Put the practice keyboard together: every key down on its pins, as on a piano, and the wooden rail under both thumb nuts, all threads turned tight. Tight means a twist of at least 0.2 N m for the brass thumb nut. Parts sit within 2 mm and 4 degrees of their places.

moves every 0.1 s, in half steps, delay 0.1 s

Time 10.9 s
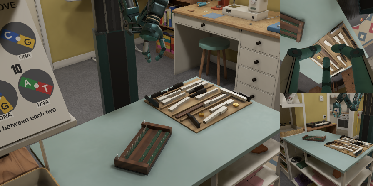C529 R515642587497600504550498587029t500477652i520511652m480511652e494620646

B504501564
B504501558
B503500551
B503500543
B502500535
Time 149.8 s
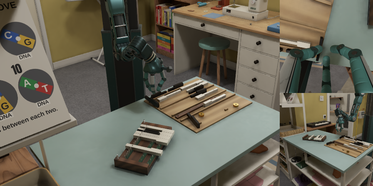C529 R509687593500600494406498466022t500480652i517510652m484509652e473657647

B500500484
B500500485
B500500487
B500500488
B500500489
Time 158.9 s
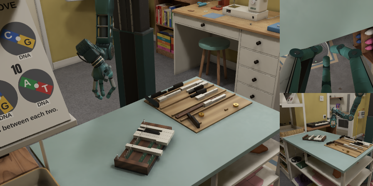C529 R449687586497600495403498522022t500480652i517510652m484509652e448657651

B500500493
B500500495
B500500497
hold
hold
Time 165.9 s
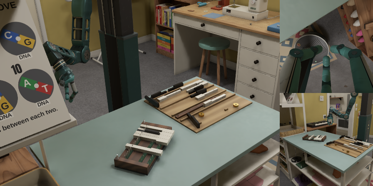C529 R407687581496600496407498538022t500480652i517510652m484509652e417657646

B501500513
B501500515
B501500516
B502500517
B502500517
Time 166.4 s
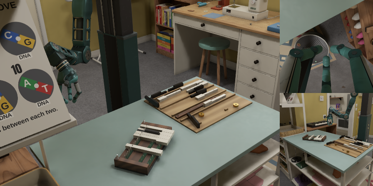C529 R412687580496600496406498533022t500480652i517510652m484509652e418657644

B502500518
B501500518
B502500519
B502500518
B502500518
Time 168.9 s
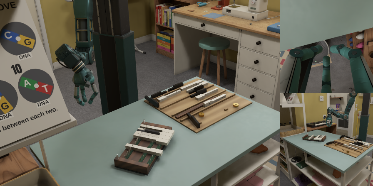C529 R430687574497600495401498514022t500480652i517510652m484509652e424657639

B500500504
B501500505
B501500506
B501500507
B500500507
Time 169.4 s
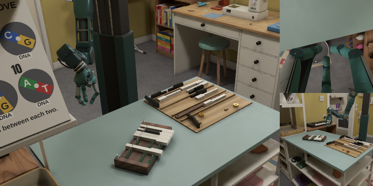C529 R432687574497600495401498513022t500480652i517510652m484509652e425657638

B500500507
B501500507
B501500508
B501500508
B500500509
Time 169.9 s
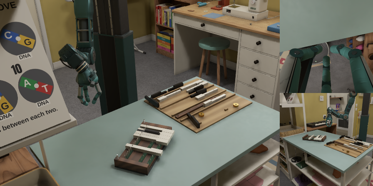C529 R435687573497600495401498510022t500480652i517510652m484509652e426657638

B501500509
B501500509
B501500509
B500500509
B501500510
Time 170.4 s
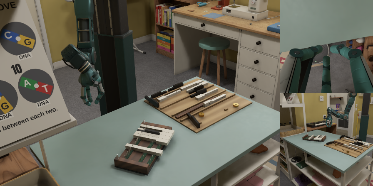C529 R438687573497600495400498507022t500480652i517510652m484509652e427657637

B501500510
B501500510
B501500509
B501500509
B501500509
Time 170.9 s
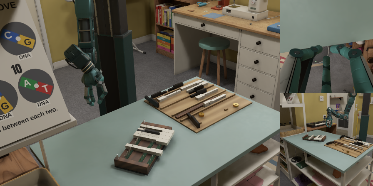C529 R441687572498600495400498503022t500480652i517510652m484509652e428657636

B500500509
B501500509
B501500509
B501500509
B500500508
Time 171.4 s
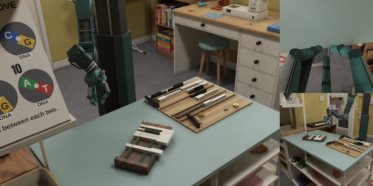C529 R444687572498600495400498500022t500480652i517510652m484509652e429657635

B501500508
B501500507
B501500507
B500500506
B500500506
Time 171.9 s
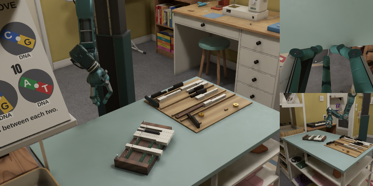C529 R447687572498600494400498498022t500480652i517510652m484509652e430657635

B500500505
B501500505
B501500504
B500500504
B500500503
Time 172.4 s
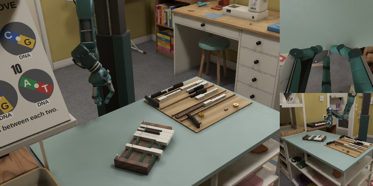C529 R449687572498600494400498496022t500480652i517510652m484509652e431657635

B500500503
hold
hold
hold
B500500501
B500500503
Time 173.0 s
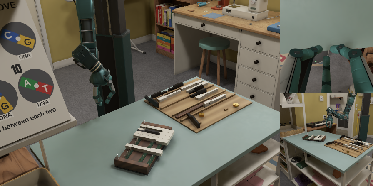C529 R450687572498600494400498495022t500480652i517510652m484509652e431657635

B501500505
B501500508
B501500510
B501500512
B501500513
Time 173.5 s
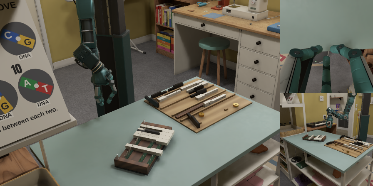C529 R452687572498600494400498493022t500480652i517510652m484509652e432657634

B501500515
B501500516
B502500518
B502500518
B502500518
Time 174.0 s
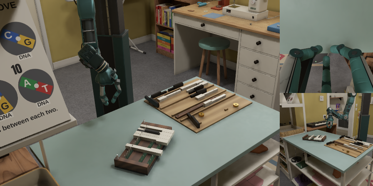C529 R458687572498600494401498487022t500480652i517510652m484509652e435657633

B501500518
B501500518
B502500518
B502500517
B501500516
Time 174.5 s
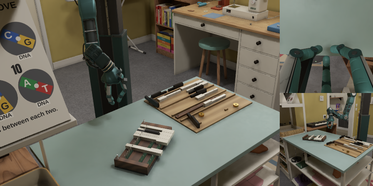C529 R464687573499600494402498481022t500480652i517510652m484509652e437657632

B501500514
B501500512
B501500510
B501500509
B501500507
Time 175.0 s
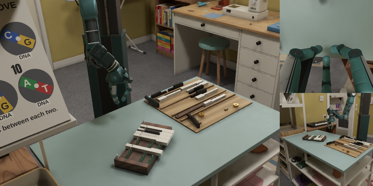C529 R469687574499600494403498476022t500480652i517510652m484509652e439657632

B500500504
B500500502
B501500505
B501500514
B502500526
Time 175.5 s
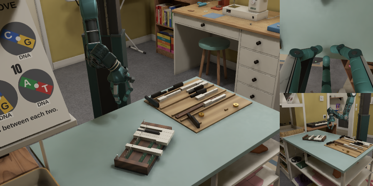C529 R471687574499600494403498475022t500480652i517510652m484509652e440657631

B503500539
R503502500 B505500549
B505500559
B506500566
B506500574
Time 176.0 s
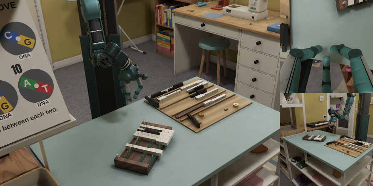C529 R486687579500600494409498459022t500480652i517510652m484509652e448657630

R501502502 B507500578
B507501583
B508501584
B508501584
B507501582
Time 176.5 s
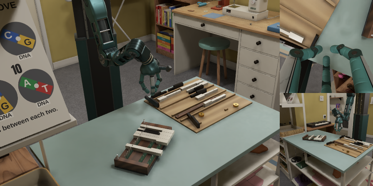C529 R512687593502600494424498435022t500480652i517510652m484509652e460657632

B506500578
B506500572
B506500565
B505500557
B504500548
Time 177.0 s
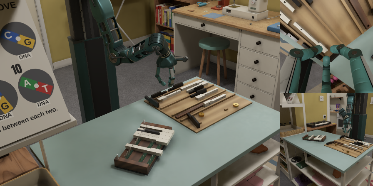C529 R530687612503600495443498418022t500480652i517510652m484509652e470657635

B503500538
B502500527
R500502498 B501500515
hold
R498502498
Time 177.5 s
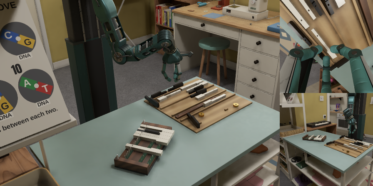C529 R536687621504600495452498412022t500480652i517510652m484509652e473657637

hold
hold
hold
R518502501t500499500i501501500m499501500
R536502503502500502500t500497500i503502500m497502500
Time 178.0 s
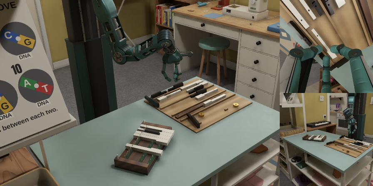C529 R536687620504600495452498412022t500480652i517510652m484509652e474657637

R560502505
R576502506502500502500i502501500
R594504509504500502500
R604506510504500502500t500502500i498499500m501499500
R598514510504500502500t500503499i496498499m505497499
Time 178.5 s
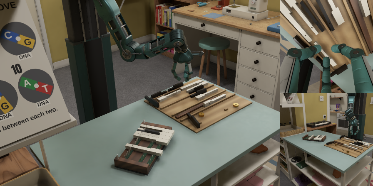C529 R554688622501600498452499412028t500478652i519511652m481511652e490650633

R584524508504498500500t500502500i499499500m502499500
R556540504t500503499i497498499m503498499
R530548502t500500501i501500501m499501501
R508548501m499501500
R502536500
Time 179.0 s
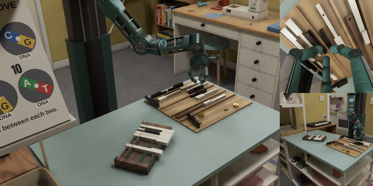C529 R570696624500600500453500412022t500481652i517510652m484510652e500644631

R500522500t500499500
hold
hold
hold
R498518498500500502500
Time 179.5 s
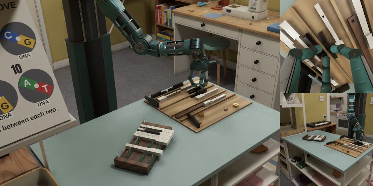C529 R570699624500600500453500412024t500479653i518510653m483510652e499644632

R498534498
R498534498
R500526498
R500518498
R500514500
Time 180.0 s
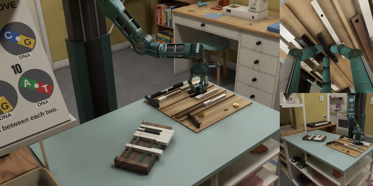C529 R569706623499600500453499412024t500479653i518510653m483510652e500643631

R500510500
hold
R500504500
Rt500503500i497498500m502499501
Rt500505500i495497500m504498501
Rt500505500m504498500
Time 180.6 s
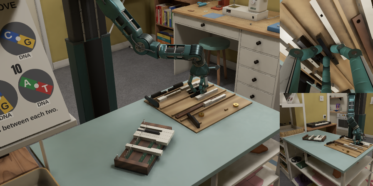C529 R569707623499600500453499412020t500482653i516509653m484509653e500643631

Rt500505500i495497500m505497500
Rt500505500i499499500m506497500
Rt500500499
Rm506496499
Rm507496499
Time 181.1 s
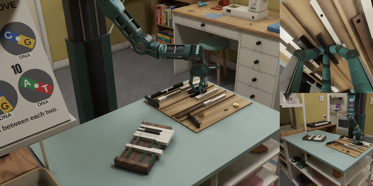C529 R569707623500600500453499412014t500485652i515509654m489507654e500643631

Rt500499500m505497498
Rt500503499i493496496m506496496
Rt500505498i491495495m507496495
Rt500504499
hold
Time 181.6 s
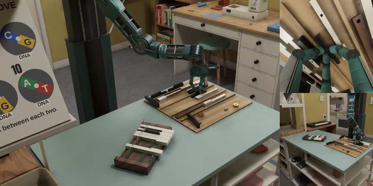C529 R569707623499600500453499412010t500487651i515509653m492505653e500643631

hold
R502498500
R502492500
R500484500
R500478500
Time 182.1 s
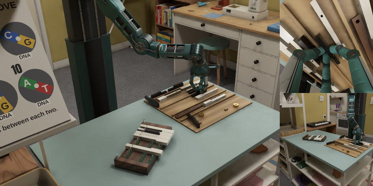C529 R569705623500600500453499412010t500487651i515509653m492505652e500644631

R500470500
R500462500
R493450491500504500500
R482440477500508500500
R462444449500518500500
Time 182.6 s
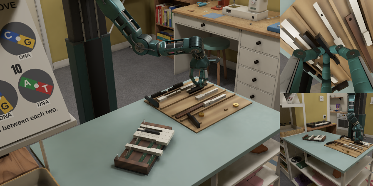C529 R568693621500600500450500413010t500487651i515509653m492505652e498644631

R442458423500526502500
R425478404500532502500
R422492398500534502500
R420500396498534502500
R422502398498534502500
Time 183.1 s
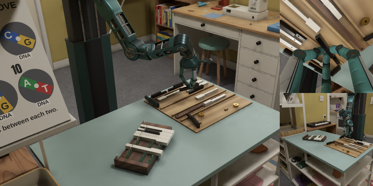C529 R550687598499600500429499429010t500487651i515509653m492505652e487649623

R422502396498534500500
R422502396498534500500
R420502396496534502500
R420502396498534502500
R420502396498534502500
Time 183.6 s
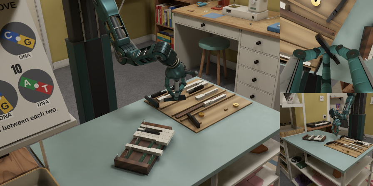C529 R530687571499600499411499454010t500487651i515509653m492505652e477649615

R422502396498534500500
R423502400496534500500
R427502404496532500500
R434504415498528502500
R443510427498524502500
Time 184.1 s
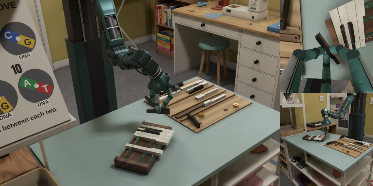C529 R510687546499600498402498481010t500487651i515509653m492505652e470645604

R460524449498518500500
R474538468498512500500
R489542485
R496534494
R502522500
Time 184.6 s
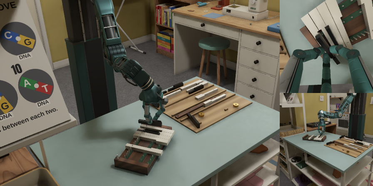C529 R504695538498600497400498490010t500487651i515509653m492505652e467644601

hold
hold
hold
R500504502498504500500
R500506502496508498500
R500508502496508498500
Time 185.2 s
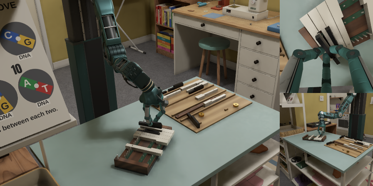C529 R504696539498600496400498492010t500487651i515509653m492505652e467645602

R498506500496508498500
R498506500
R500508500
R500510500
R500512500
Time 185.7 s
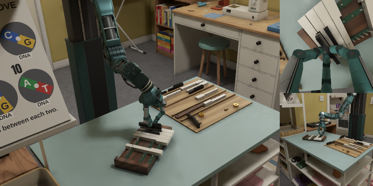C529 R504697539500600494400499497010t500487651i515509653m492505652e466646604

R500514500
R500514500
R500512500
R500512500
hold
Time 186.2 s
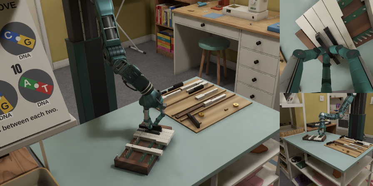C529 R504700539499600494400499496010t500487651i515509653m492505652e466646604

hold
hold
Rm505497497
Rt500499500i494497497m502499498
Rt500496500i499499498m496502499
Rt500494501i502501499m492505500
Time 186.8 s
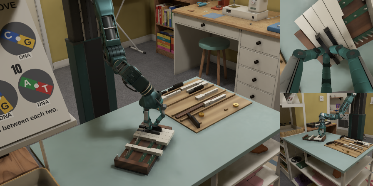C529 R504701539500600494400499496011t500486652i515509653m491505652e466646604

Rt500494501i502501499m491505500
Rt500495501i502501500m492505501
Rt500498500m497502500
R500498500
R500494500
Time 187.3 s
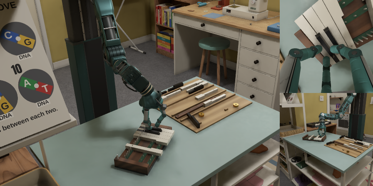C529 R504701539500600494400499496024t500480652i517510652m482510652e466646604

R500486500m501500500
R500482500
R500488500
hold
hold
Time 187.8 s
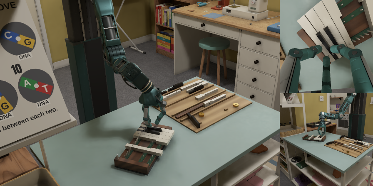C529 R504697539500600494400499496023t500480652i517510652m483510652e466646604

R502484502
R503470510500496500500t500501499i498499499m502499499
R513472537502486502500t500501500m501499500
R523488570502474504500t500499500i501500500m499500500
R534496599502462504500t500498501i503501501m498501501
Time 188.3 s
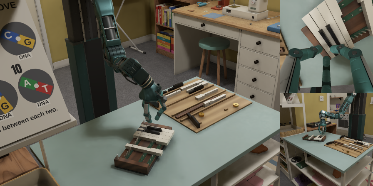C529 R506692543499600495400499490021t500481652i516509652m484509652e467648607

R539502617502456504500t500499500i501501500m499500500
R542502626504452504500t500503499i496498498m504498498
R542502628504452504500t500502500i499499500m501500500
R542502628504452504500t500502499i497498499m503498499
R544504628504452504500t500502499i497498499m504498499
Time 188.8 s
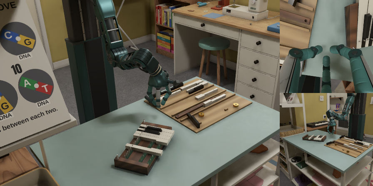C529 R516692574498600494412495452020t500481652i516509651m484509651e469655623

R553502624502452502500t500501500i499500500m501500500
R561500621500456498500t500499501i502501501m498501501
R561500617502458496500
R555502615504460498500
R544508606504462500500
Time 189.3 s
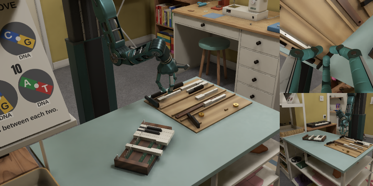C529 R530692605499600494438495422020t500481652i516509652m484509652e472657634

R529516593504466502500
R507530565503474508500
R487542537503480510500
R485546517503488508500
R494538506
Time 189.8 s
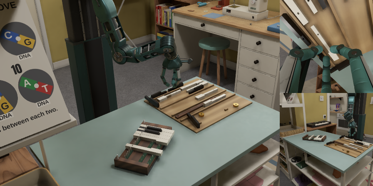C529 R532698623495600495459494409021t500481652i516509652m484509652e472658639

R500522500
hold
hold
hold
R502518500500502500500
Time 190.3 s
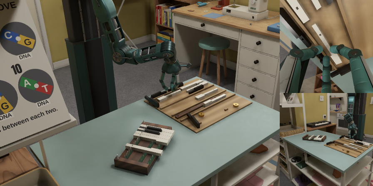C529 R532702623494600496460494409021t500481652i516509652m484509652e471658639

R502534500
R502536500
R502526500
R500518500
R498514500
